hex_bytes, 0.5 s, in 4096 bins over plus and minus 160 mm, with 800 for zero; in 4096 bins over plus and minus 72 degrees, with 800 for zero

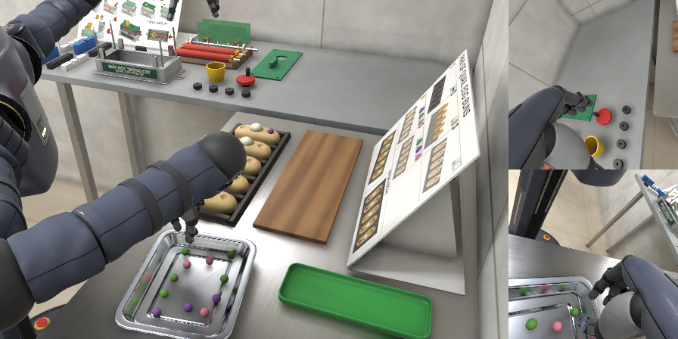R -128 545 618, 0 100 0, -64 0 77, 12, tips 15 28 124, 15 66 126, 7 43 74, -10 40 66, -21 39 60. L -161 350 1229, 0 100 0, -96 0 -30, 96, tips 15 12 123, 21 -106 124, 4 -106 125, -13 -107 122, -28 -104 102. Camera 605, 0 56 83, 100 1 0

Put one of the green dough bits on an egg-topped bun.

80D7F199880580472EE0A800800800800800800800800800800800800800800800801800800800800800000800800800800800800800800800800800800800800800
